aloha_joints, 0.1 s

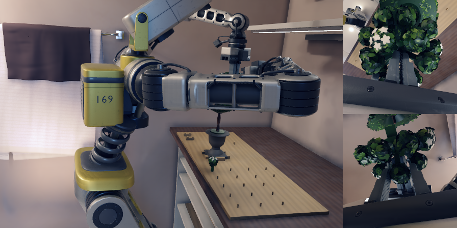R joints 96 44 -88 103 -25 39 119, 428 24 1136, -6 97 -25, -100 -5 3, 35. L joints 145 14 -130 89 -35 78 155, 427 75 1122, 0 0 -100, 96 29 0, 4. Torso joints 387. Base. Camera -163 -886 1255, 33 91 -25, 94 -33 6
[2.527, 0.251, -2.273, 1.547, -0.618, 1.369, 2.712, 0.03, 1.668, 0.765, -1.537, 1.798, -0.441, 0.678, 2.083, 0.32, 0.387, 0.000, 0.000, 0.000]

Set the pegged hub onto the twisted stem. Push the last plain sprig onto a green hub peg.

[2.527, 0.251, -2.272, 1.546, -0.617, 1.370, 2.712, 0.00, 1.666, 0.763, -1.538, 1.799, -0.442, 0.675, 2.082, 0.31, 0.387, 0.000, 0.000, -0.001]
